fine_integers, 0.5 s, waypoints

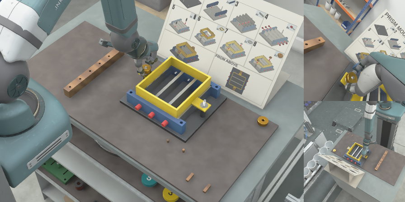R 548 42 82, -1 -1 -100, 100 6 -1, 14, tips 15 27 124, 16 67 125, 6 44 65. Base. Camera -243 -624 1079, 52 42 -74, 63 -78 0
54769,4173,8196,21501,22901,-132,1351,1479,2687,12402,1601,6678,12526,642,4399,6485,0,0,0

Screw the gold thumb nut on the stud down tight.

54766,4171,8208,21511,22888,-148,1983,865,2303,12404,2279,7050,12529,642,4496,6569,-5,-1,-1
